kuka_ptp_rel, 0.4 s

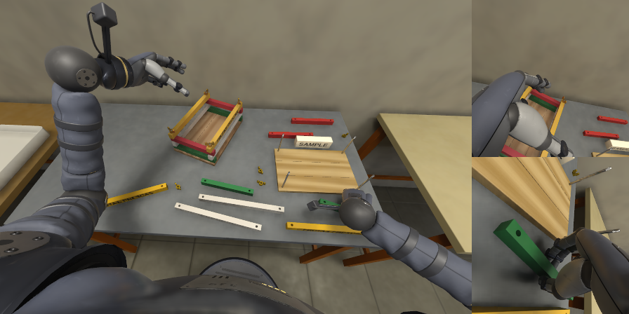R joints 16 57 -53 126 2 -92 61, 401 -330 19, -8 -42 -90, 98 -19 0, 16, tips 15 32 125, 24 62 125, 6 63 125, -10 40 66, -21 39 59. L joints 30 34 6 127 51 -88 72, 535 233 360, 35 -73 -58, -91 -42 -1, 96, tips 15 12 123, 23 -106 124, 6 -106 125, -10 -40 67, -22 -39 60. Torso joints 743. Base. Camera 122 14 625, 58 11 -81, 18 -98 0

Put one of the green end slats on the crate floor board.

R: PTP_REL {A1 0.08, A2 -0.03, A3 0.03, A4 0.02, A5 0.07, A6 -0.08, A7 -0.07}
R: GRIP(0.0)
R: SET_thumb({thumb_x 0.1, thumb_y 10.7, thumb_z -3.1})
R: SET_index({index_x -0.9, index_y -6.7, index_z -2.3})
R: SET_middle({middle_x 0.3, middle_y -7.5, middle_z -2.6})
R: SET_ring({ring_x 0.1, ring_y -0.1, ring_z -4.5})
R: SET_little({little_x 0.4, little_y 1.1, little_z -3.9})
